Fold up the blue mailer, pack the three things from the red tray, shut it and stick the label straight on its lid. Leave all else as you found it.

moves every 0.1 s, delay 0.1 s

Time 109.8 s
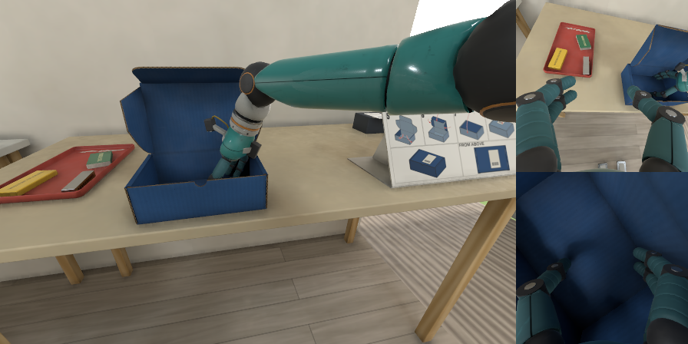C526 R477559359463591518535496594092t500445646i512552647m488555647e547495294 L403502311491561579598490519074t500546646i512455646m488455647e362453208 E489526

R498510520i500506499 L471494501497485509500
R499505516 L475495501497486508500
R500492509500501500500m500494501 L487499501
R501479503500501501500 L497500501500498501500e502497503
R503470495501502504500t500498500i500501500m500499500
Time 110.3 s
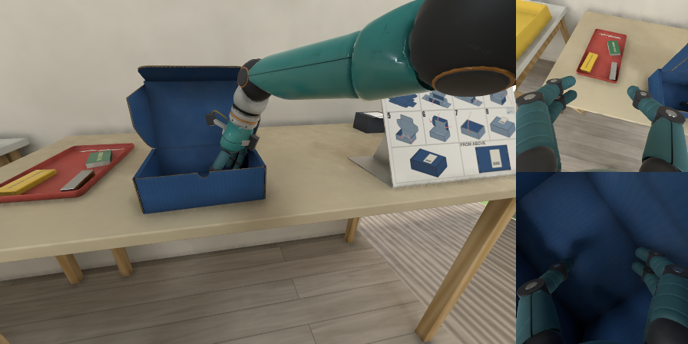C526 R476554365463591518536496593086t500451646i512557646m488551647e540490294 L393499310471562573593500537074t500546646i512455646m488455647e363453210 E489526

R507471489502503506500t500495500i500498500m500502499
R510474485502503507500i500497500m500503499e549504504 L500503500
R511468482502504510500t500496499i500497500e552502501
R516467479502506511500e555503497
R527468479503509511500t500499500
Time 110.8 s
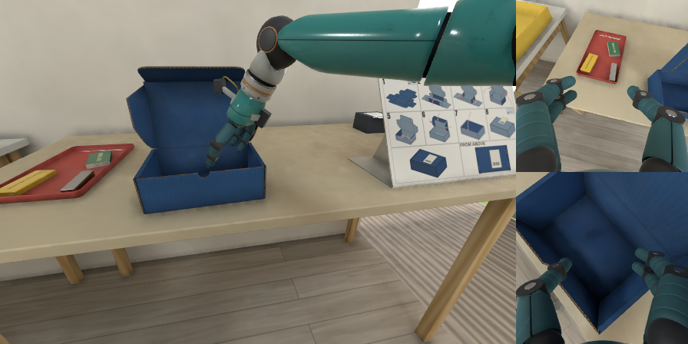C526 R481537357452584526544497590091t500446645i512554646m488553647e567491295 L393499310471561574593500536074t500546646i512455646m488455647e363452210 E489526

R538474480503513509500
R548485485502516506500
R553496490502518504500
R556501493501519502500
R557501493501519501500
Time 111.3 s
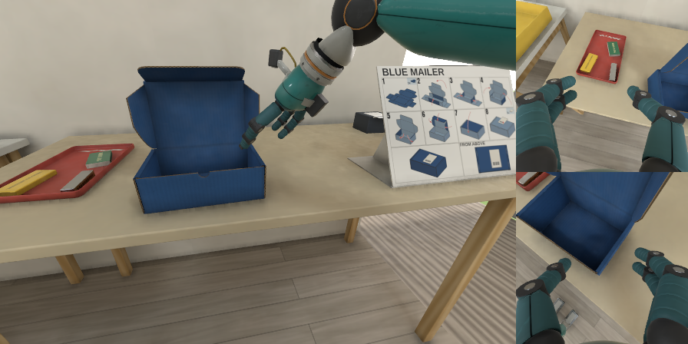C526 R507528349455577545569498572091t500446646i512554646m488553647e597493285 L393499310471562573593500536074t500546646i512455646m488455647e363452210 E489526

R557501493501519501500
R556501492502519502500
R556501493502519502500e536492472
R557501493501520501500
R557501493501520501500
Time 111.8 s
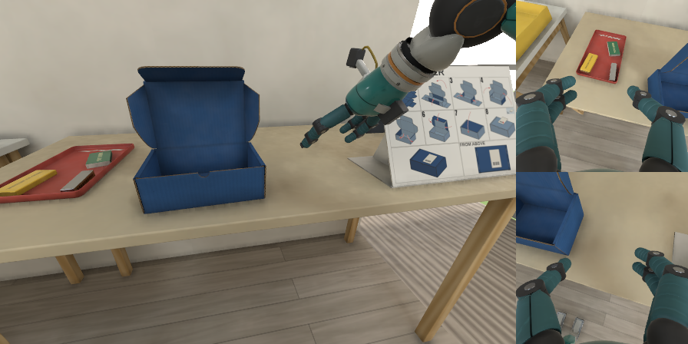C526 R538528346472574561590498543091t500446646i512554646m488553647e617490270 L393499310471561574593500536074t500546646i512455646m488455647e363452210 E489526

R556501493501519501500
R557501493502519501500
R551500494502518501500e520485475
R529501496501511500500
R509500499
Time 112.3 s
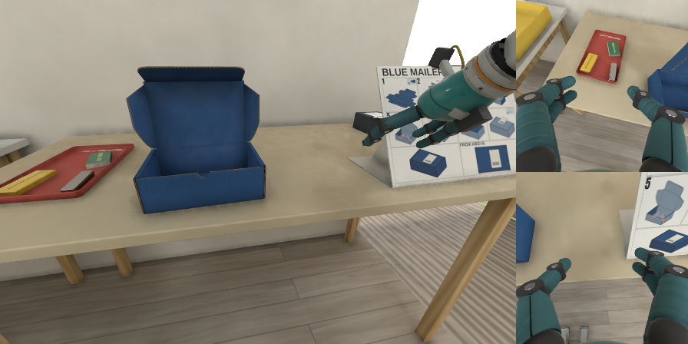C526 R565528342491571569599499513091t500446646i512554646m488553647e628484256 L393499310471561574593500536074t500546646i512455646m488455647e363453210 E489526

R500502500
hold
hold
hold
R500501499 L501501499
R501500498 L501502498
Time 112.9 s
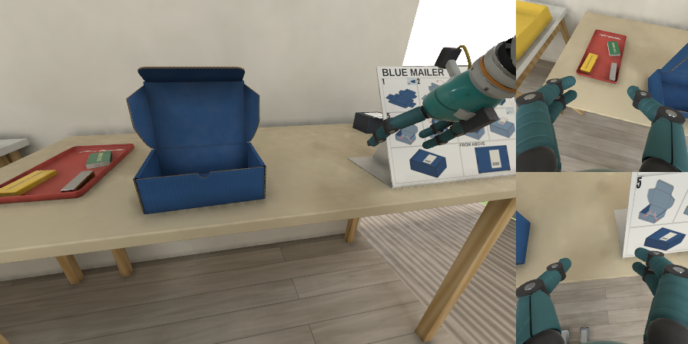C526 R565528342492572569599499513091t500446646i512554646m488553647e629484256 L393500310471562573593500537074t500546646i512455646m488455647e363453210 E489526

hold
hold
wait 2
B504503498
B511509496
B518516493
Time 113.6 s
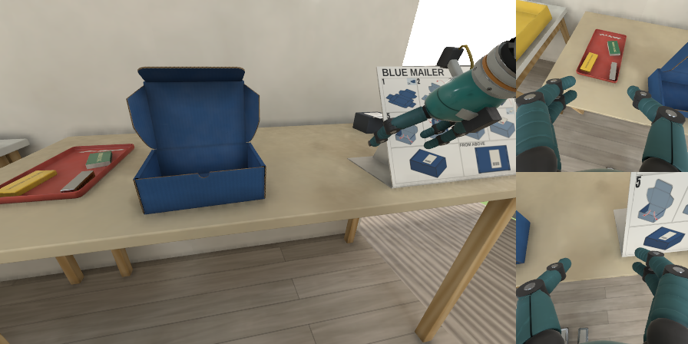C526 R565528342491572569599499513091t500446646i512554646m488553647e628484257 L393500310471561574593500537074t500546646i512455646m488455647e362453211 E489526

B525522491
B532526488
B537530487
B539532485
B541534484
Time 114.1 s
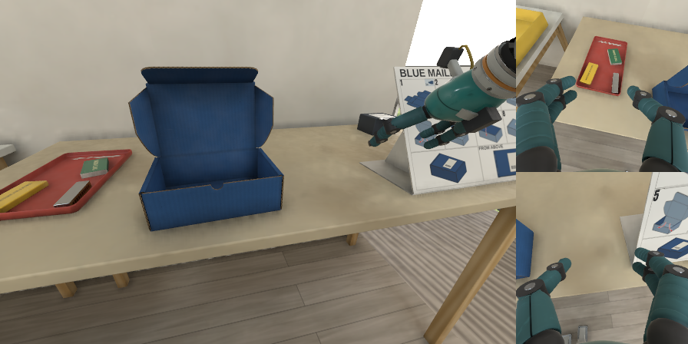C526 R565528342491572569599499513091t500446646i512554646m488553647e627484257 L393500310471562573593500537074t500546646i512455646m488455647e361453213 E489526

L499501500 B541534484
B540534485
B538532486
B534528488
B528523490
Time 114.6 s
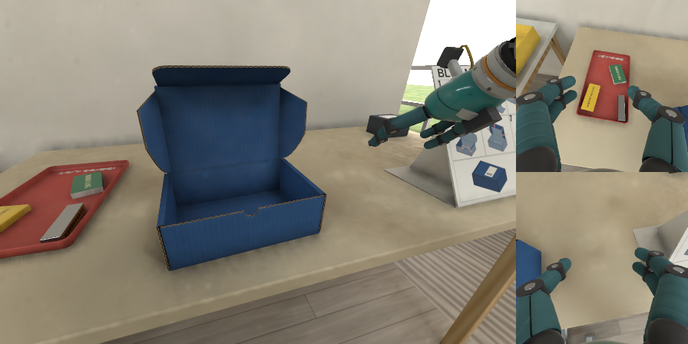C526 R565528342492572569599499513091t500446646i512554646m488553647e628484257 L393500310471562573593500537074t500546646i512455646m488455647e362453212 E489526

L502499499 B521518492
R502500498500500501500 B514512494
B507506497
hold
hold
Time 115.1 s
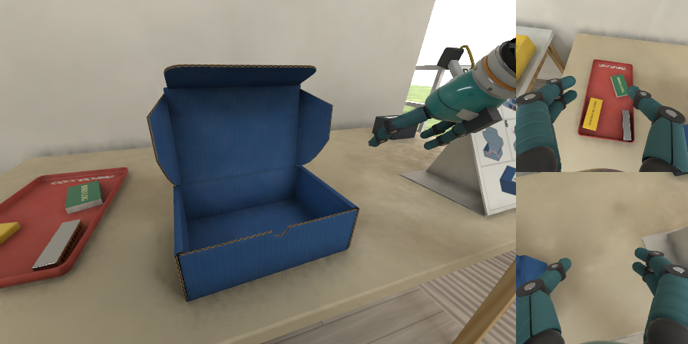C526 R565528342491572569599499513091t500446646i512554646m488553647e629484256 L393500310471562573593500537074t500546646i512455646m488455647e363453210 E489526

hold
hold
R499500501
hold
hold
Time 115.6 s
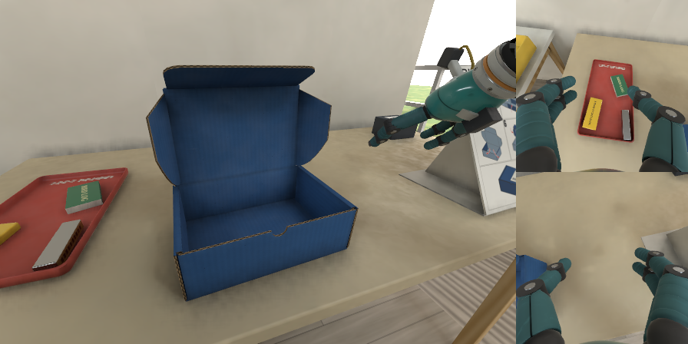C526 R565528342491572569599500513091t500446646i512554646m488553647e629484256 L393500310471562573593500537074t500546646i512455646m488455647e363453210 E489526

L503515514493497496500t500502500i500499500m500498500
L507531529486495493500t500503500i500497500
L509539535483494491500m500498500
L509538534483494491500i500498500
L509537533483494492500
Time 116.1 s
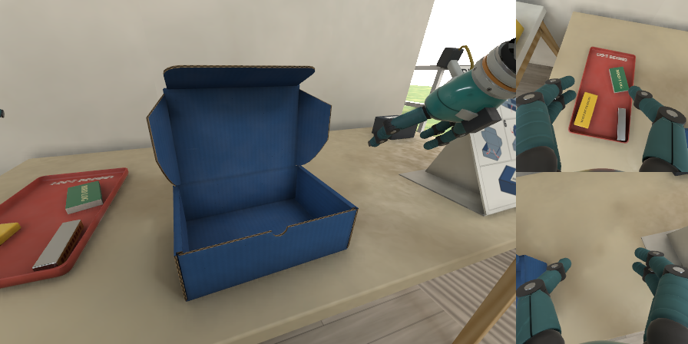C526 R565528342491572569599500513091t500446646i512554646m488553647e629484256 L396513321474578557590498543079t500549646i512453646m488453647e368462230 E489526

L509537534483494492500
L508537535483494491500
L507537534484494492500
L506532530486495493500
L505527525488495494500
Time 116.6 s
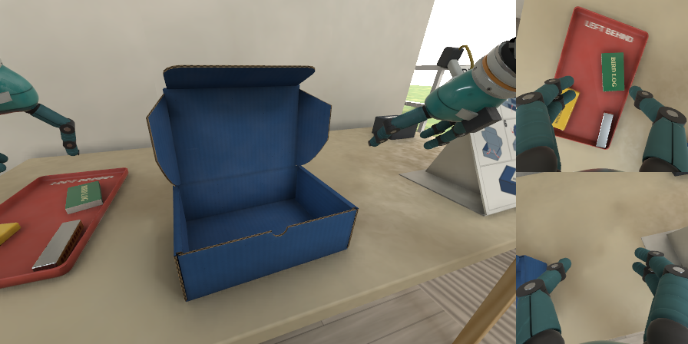C526 R565528342491572569599499513091t500446646i512554646m488553647e629484256 L401534338484595527585499553079t500549646i512452646m488453647e386474255 E489526

L504523522491496495500
L502515513494497497500
hold
hold
hold
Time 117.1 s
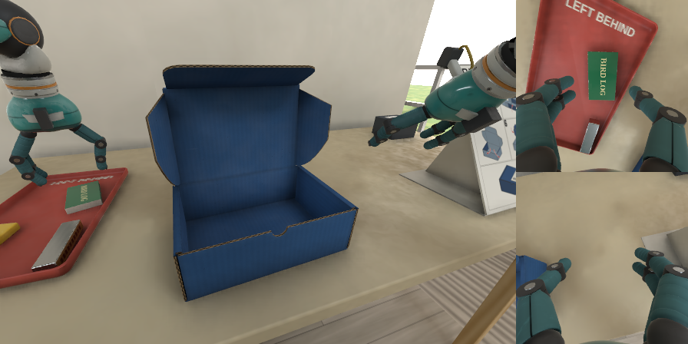C526 R565528342491572569599500513091t500446646i512554646m488553647e629484256 L403542345489598514582501558079t500549646i512452646m488453647e398477264 E489526

L499501500
hold
L499507500
L499519501
L499526501
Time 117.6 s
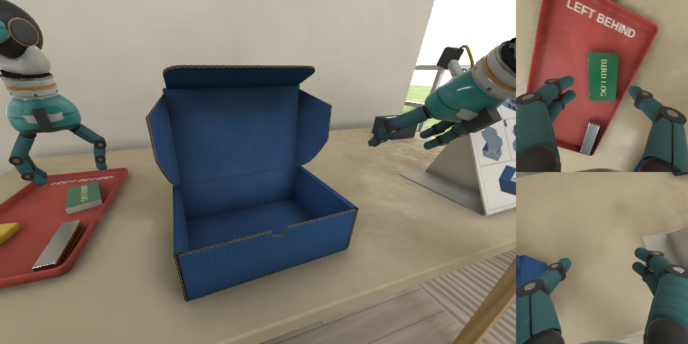C526 R565528342491572569599500513091t500446646i512554646m488553647e629484256 L402544345489598514582501558079t500549646i512452646m488453647e398479264 E489526

L499525502
L498521502
L499518503
L499513502
L500507501
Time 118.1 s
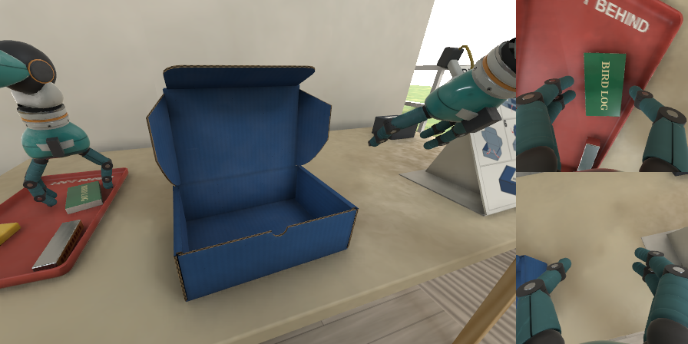C526 R565528342491572569599500513091t500446646i512554646m488553647e629484256 L402556346489598514582501558079t500549646i512452646m488453647e403484265 E489526

hold
hold
hold
Lt500494500i500505500m500506500
hold
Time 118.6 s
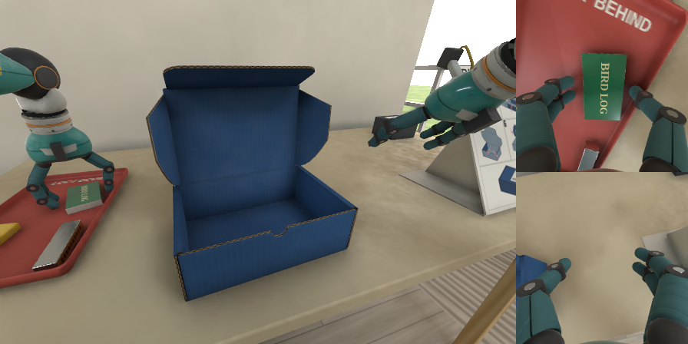C526 R565528342491572569599500513091t500446646i512554646m488553647e629484256 L401557347488598514582502558078t500548646i512453646m488453646e403484266 E489526

Lt500495500i500505500
Li500505500m500506501
Lt500496500i500505500m500506501
Lt500496500i500505500
Lt500496500i500505500
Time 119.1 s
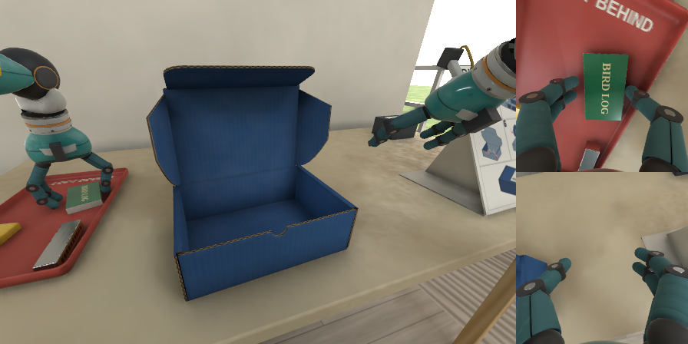C526 R565528342491572569599500513091t500446646i512554646m488553647e629484256 L401557346488598514582502558066t500541646i512461646m488455646e403484266 E489526

Lt500495500i500505500
Lt500495500i500505500
Lt500495500i500505500m500501500
Lt500499500i500501500
Lt500495499i500504499m500506500
Lt500490498i500508499m500511500
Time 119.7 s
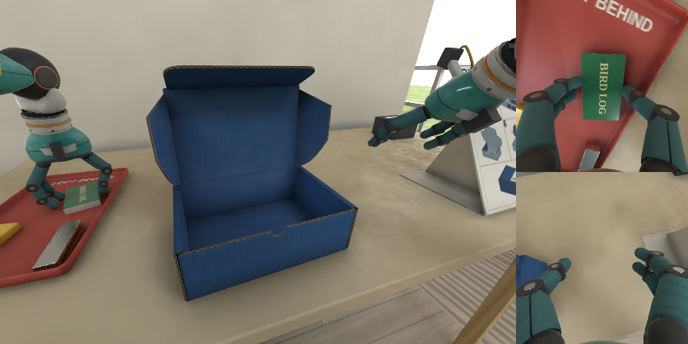C526 R565528342491572569599500513091t500446646i512554646m488553647e629484256 L401557346488598514582502558061t500537646i512464647m488454646e403484266 E489526

Lt500487497i500511498m500513500
L502493499i500511498
L504478497t500487498i500515498m500509500
L508462491501501499500t500487498i500517498m500507500
L516455480500503499500i500517497
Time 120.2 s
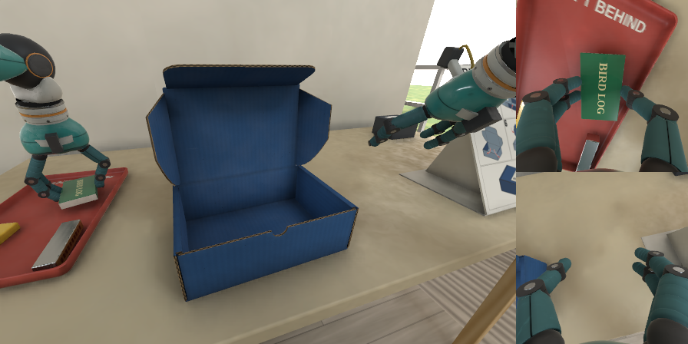C526 R565528342491572569599500513091t500446646i512554646m488553647e629484256 L403548345489598515582501557053t500534645i512464647m488463646e398480263 E489526

L526459469498506499500
L536472459497508499500
L542483453497510499500
L544487450497511499500
L545488449497511498500
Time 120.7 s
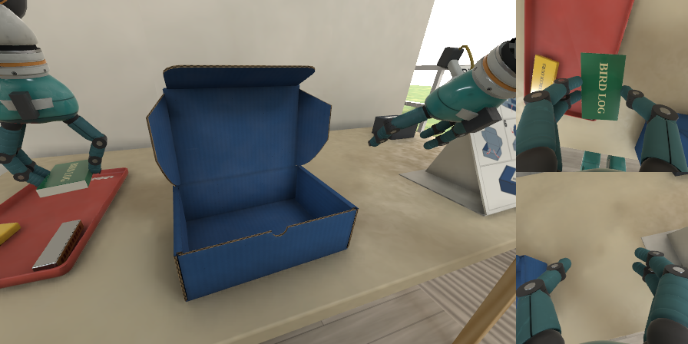C526 R565528342491572569599500513091t500446646i512554646m488553647e629484256 L422533324492599514590501544053t500534645i512465647m488464647e385472254 E489526

L546489449497511498500
L546490451497511499500
L547490453497511499500
L552490459499512499500e511496512
L556492469502512499500e521497521
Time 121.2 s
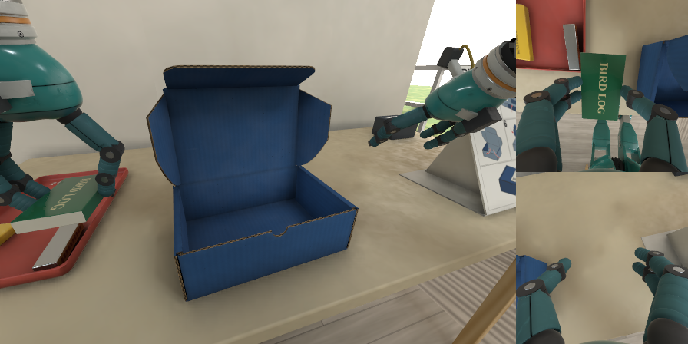C526 R565528342491572569599500513091t500446646i512554646m488553647e629484256 L448528298496599513597500524053t500534645i512465647m488464647e385470254 E489526

L559494483505511500500e532501527
L561497497509510500500e541504531
L561499508511510500500
L560502515512509500500
L558501520513509501500
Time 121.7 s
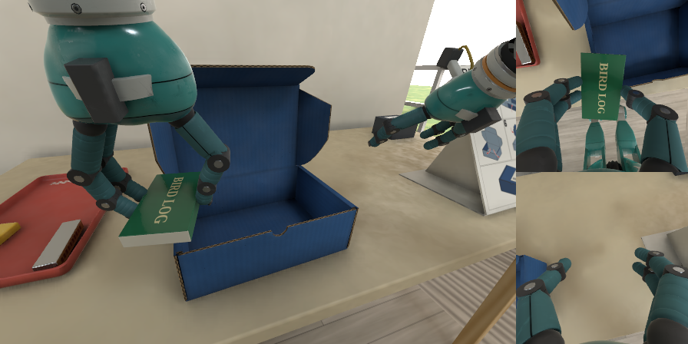C526 R565528342491572569599500513091t500446646i512554646m488553647e629484256 L480526298499596529600499505053t500534645i512465647m488464647e407471270 E489526

L557502522513508501500
L552506526513506500500
L543510532512501500500
L531519534506497500500
L517529531499494500500
